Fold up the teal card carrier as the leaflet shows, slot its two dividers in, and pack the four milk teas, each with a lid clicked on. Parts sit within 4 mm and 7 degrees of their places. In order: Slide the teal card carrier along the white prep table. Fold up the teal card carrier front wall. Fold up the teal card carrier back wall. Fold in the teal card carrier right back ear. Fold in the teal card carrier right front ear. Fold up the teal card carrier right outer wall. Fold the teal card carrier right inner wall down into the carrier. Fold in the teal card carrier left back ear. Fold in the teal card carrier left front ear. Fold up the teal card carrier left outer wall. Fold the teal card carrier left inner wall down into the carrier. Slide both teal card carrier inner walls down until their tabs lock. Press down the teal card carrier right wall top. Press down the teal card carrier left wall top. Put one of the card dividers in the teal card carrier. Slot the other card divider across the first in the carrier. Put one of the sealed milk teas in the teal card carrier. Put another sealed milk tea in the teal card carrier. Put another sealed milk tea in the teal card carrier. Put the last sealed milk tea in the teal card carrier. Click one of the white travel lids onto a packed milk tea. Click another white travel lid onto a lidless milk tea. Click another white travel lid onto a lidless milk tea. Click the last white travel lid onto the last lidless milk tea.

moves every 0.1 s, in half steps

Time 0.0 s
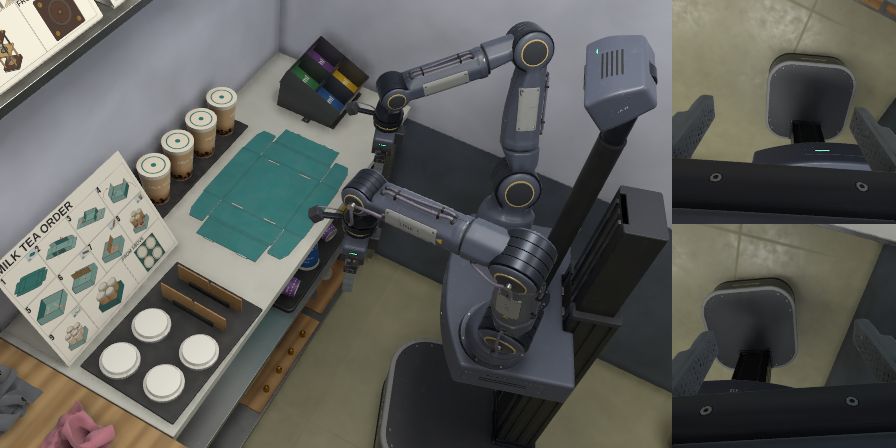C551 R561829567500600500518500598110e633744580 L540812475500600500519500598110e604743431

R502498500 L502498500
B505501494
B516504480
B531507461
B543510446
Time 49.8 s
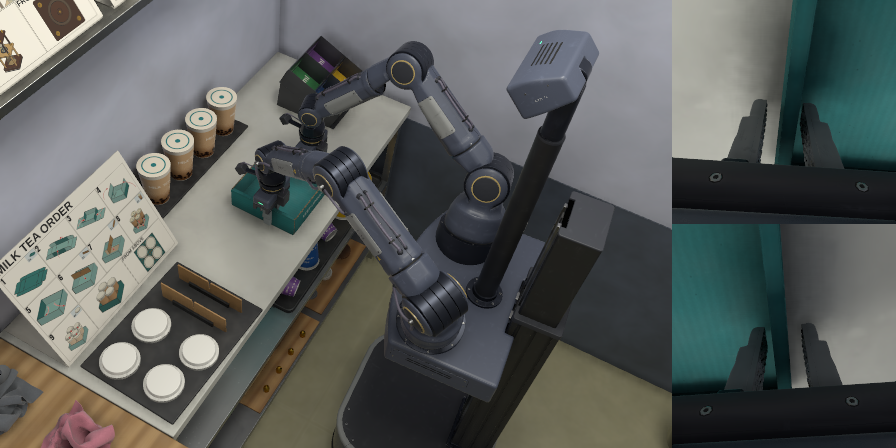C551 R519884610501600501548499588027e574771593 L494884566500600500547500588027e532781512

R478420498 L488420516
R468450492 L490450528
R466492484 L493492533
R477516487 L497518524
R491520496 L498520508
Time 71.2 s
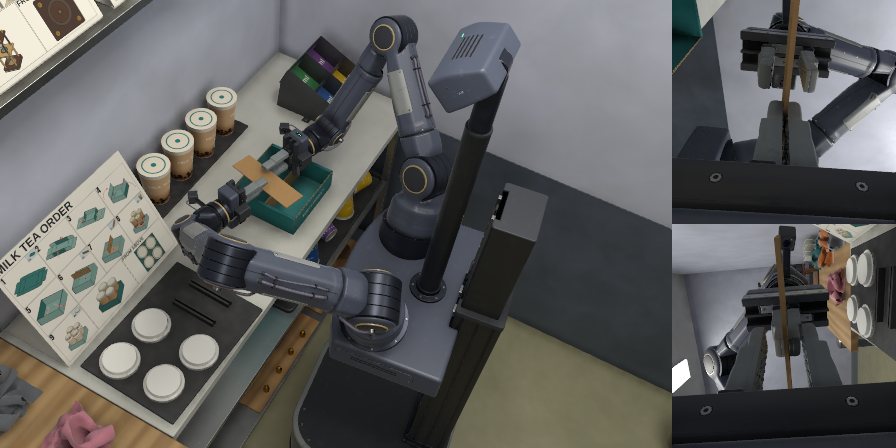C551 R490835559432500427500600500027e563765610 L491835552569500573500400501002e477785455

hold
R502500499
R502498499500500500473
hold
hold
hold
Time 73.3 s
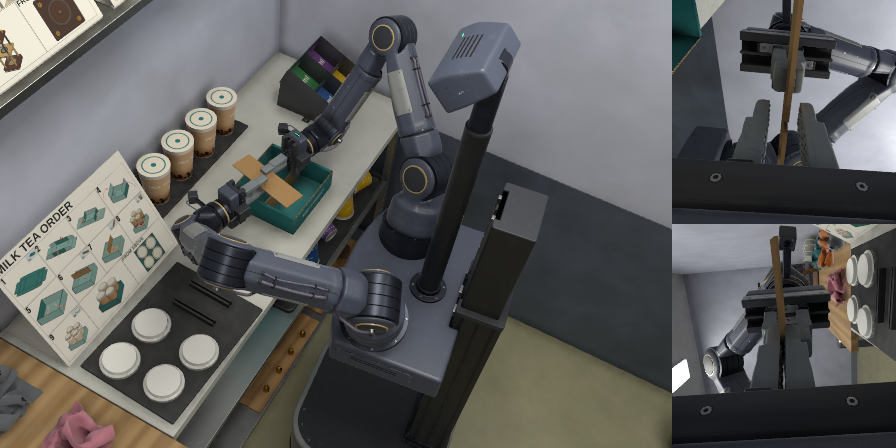C551 R489835558432500427500600500002e563765610 L491835552569500573500400500022e477786455

R529500528 L475500470
R536504538503500496500 L465500459496502506540
R528510536509500491500 L470502463493504512540
R512514525516500486500 L478504473488506521540
R504518518523500478500 L481510478484508527540
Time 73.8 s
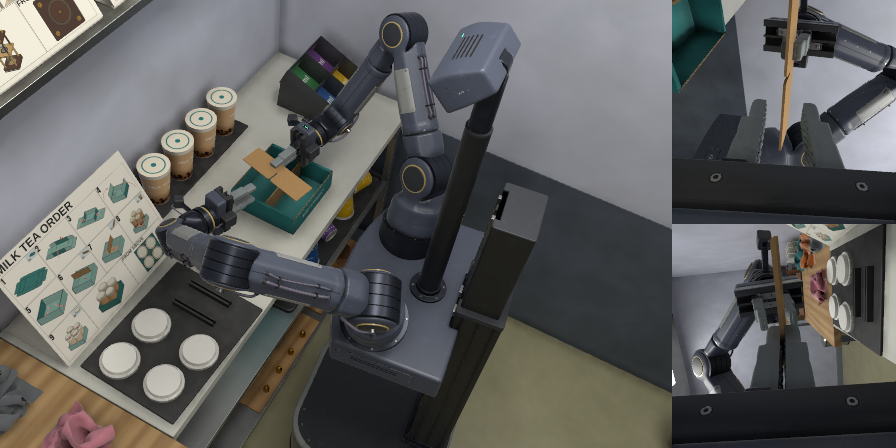C551 R495837567432510428507599507002e569761609 L483836544570512570511401506035e479783452

R500520513526500475500 L483508482481510531540
R500522513528500476500 L484510481480510532540
R498524514528500476500 L484508479480512533531
R496522515529500473500 L482510480480510533500
R496522515529500473500 L482510480480510533500
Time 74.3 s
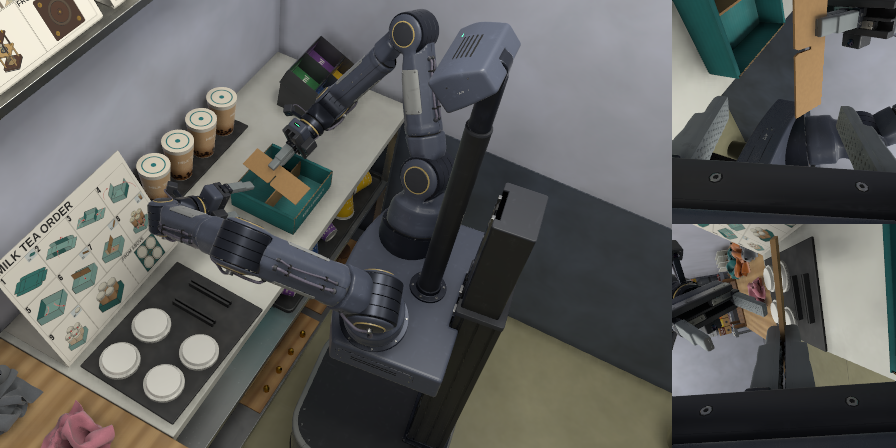C551 R494843571438543434530590531002e573754600 L478839539568544559539411521088e484774456

R496524515529500473500 L479510479480510533500
R499522516528500474500 L479508479480510532500
R497522517528500474500 L478508477480510532500
R499522516528500476500 L479508479480512533500
R500522518528500476500 L479508479480512533500
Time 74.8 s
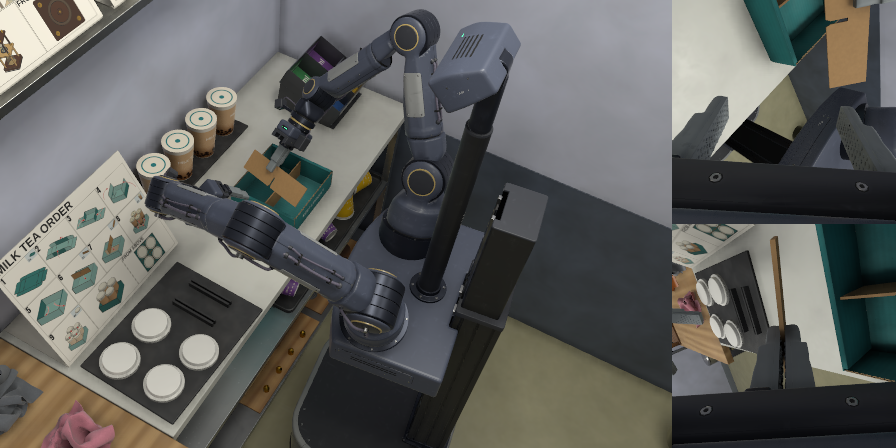C551 R493850575452570448548571551002e572750593 L472842534556571543565430530088e490766459

R500520518529500473500 L479508479480510533500
R498520519529500473500 L477506475480510533500
R498520519529500473500 L476506476479510534500
R500520518528502474500 L476506476478510533500
R501520517528502474500 L477506480480510532500
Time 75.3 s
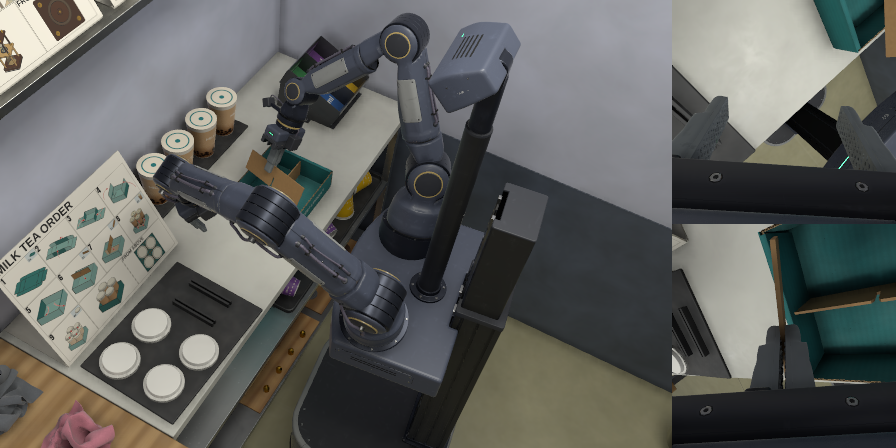C551 R492854580469589466561546565002e565748585 L467844529538589526583455533088e496760463

R500518518528500474500 L475504479480510533500
R500518520529500473500e449502447 L475502479480510533500
R500518520529500473500e447506443 L476502476480510533500
R502516519528500476500e446510446 L476502476480510533500
R500516520528500476500e447514448 L476502478480510532500
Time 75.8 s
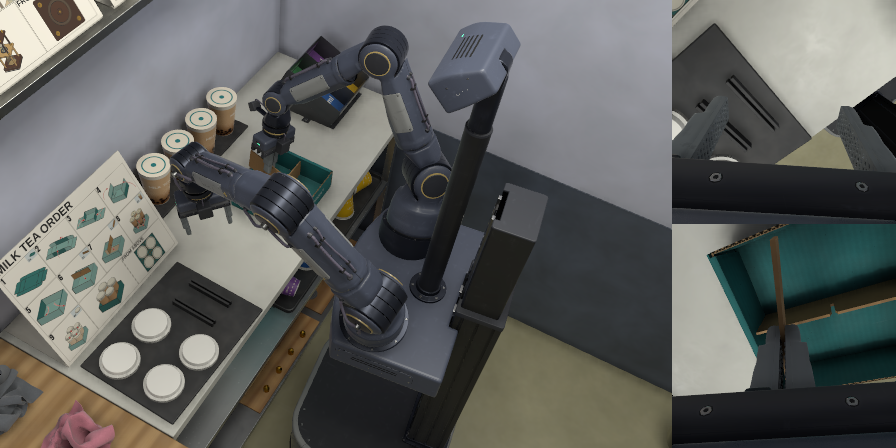C551 R492860585493599492568510572002e553749573 L459845523508600505595490530088e502755467

R501512515524500480500 L482500484483508526500
L489500492
hold
R503498501500500500500
hold
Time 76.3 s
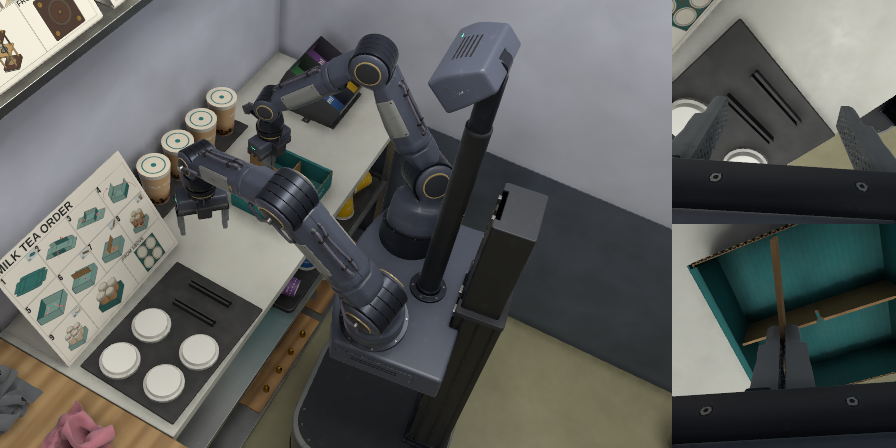C551 R492861587500600500569500573002e548751567 L457845521500600500596500527088e505754468

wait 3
L504498500
hold
hold
L503500501
hold
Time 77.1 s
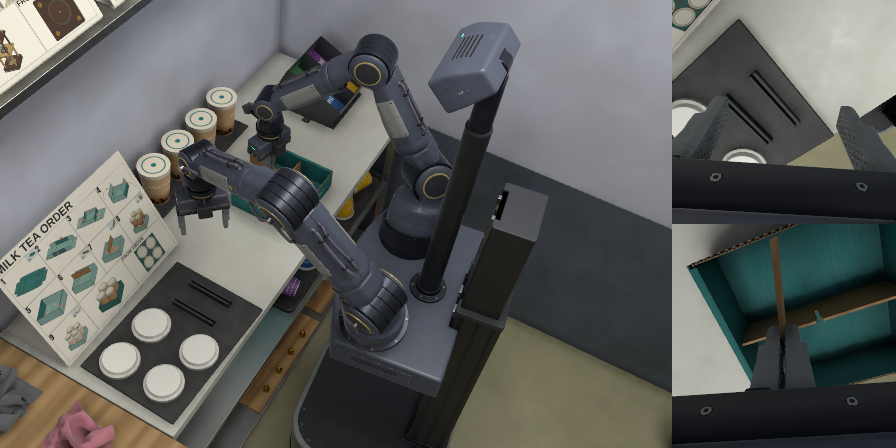C551 R492861587500600500569500573002e548751567 L457845522500600500596500527088e505754468

R505500502
R518504520
R531512538
R531524538 L502498499
R524534528500498500500
